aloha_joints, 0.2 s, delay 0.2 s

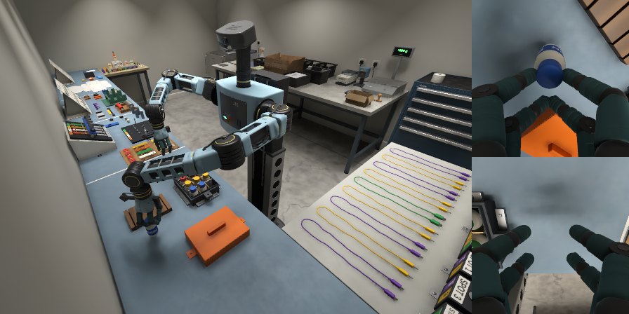R joints 112 71 -121 126 -90 78 -37, 386 -267 148, 0 0 -100, 1 -100 0, 41, tips 19 -29 131, 19 29 131, -19 28 131, -19 -28 131. L joints 89 14 -104 53 -83 78 -97, 600 117 113, 1 1 -100, -70 -71 -1, 23, tips 19 19 130, 19 -21 131, -19 -7 131, -19 4 131. Torso joints 716. Base. Camera 667 739 768, -49 -65 -57, -79 62 -3
[1.556, 0.248, -1.815, 0.920, -1.442, 1.362, -1.690, 0.21, 0.019, 0.019, 0.130, 0.019, -0.021, 0.131, -0.019, -0.007, 0.131, -0.019, 0.004, 0.131, 1.957, 1.232, -2.109, 2.194, -1.570, 1.359, -0.650, 0.37, 0.019, -0.029, 0.131, 0.019, 0.029, 0.131, -0.019, 0.028, 0.131, -0.019, -0.028, 0.131, 0.716, 0.000, 0.000, 0.000]

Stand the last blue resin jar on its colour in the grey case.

[1.733, 0.431, -1.804, 1.374, -1.402, 1.440, -1.436, 0.08, 0.019, 0.009, 0.127, 0.019, -0.004, 0.125, -0.019, 0.008, 0.123, -0.019, -0.011, 0.123, 1.958, 1.233, -2.108, 2.195, -1.569, 1.360, -0.650, 0.36, 0.019, -0.029, 0.131, 0.019, 0.028, 0.131, -0.019, 0.028, 0.131, -0.019, -0.028, 0.131, 0.716, 0.000, 0.000, 0.000]
